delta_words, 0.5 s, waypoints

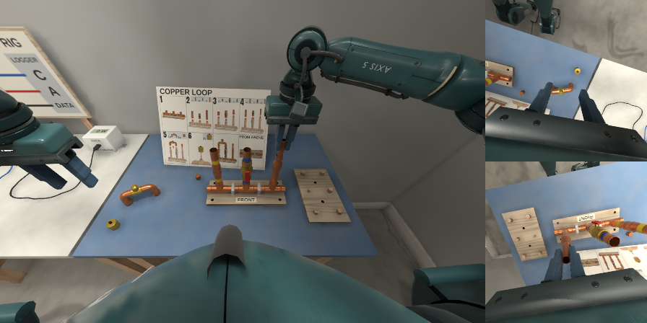R 105 274 326, -3 100 -5, -100 -3 -5, 14. L -339 262 197, -1 100 1, -100 -1 -7, 52. Base. Head -4 46. Camera 501, 0 72 69, 100 0 0

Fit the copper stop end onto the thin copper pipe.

R right 4 up 25 near 1 tipaway 0 open 39 L right 43 down 36 away 50 close 7 B500500500 E500500
